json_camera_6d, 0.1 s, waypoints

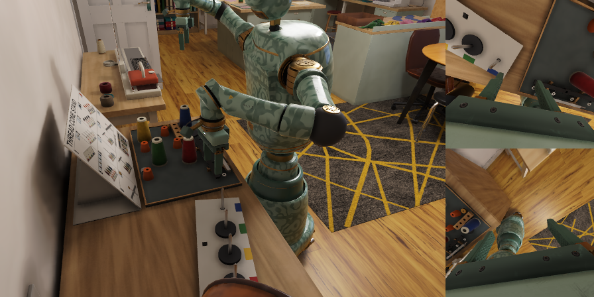R -178 -488 1439, -1 84 54, 8 -54 84, 110. L -29 43 907, -1 85 53, -43 -49 76, 67. Base. Camera 666, 1 -84 -54
{"right": {"position": [-0.178, -0.488, 1.439], "rotation": [-0.997, -0.052, 0.066, 0.083, -0.542, 0.836], "gripper": 0.110}, "left": {"position": [-0.029, 0.043, 0.907], "rotation": [-0.904, 0.218, -0.369, -0.428, -0.487, 0.761], "gripper": 0.067}, "base": [0.000, 0.000, 0.000]}

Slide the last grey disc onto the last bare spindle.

{"right": {"position": [-0.178, -0.488, 1.438], "rotation": [-0.997, -0.051, 0.066, 0.083, -0.541, 0.837], "gripper": 0.110}, "left": {"position": [-0.039, 0.016, 0.949], "rotation": [-0.949, 0.159, -0.272, -0.315, -0.517, 0.796], "gripper": 0.067}, "base": [0.000, 0.000, 0.000]}
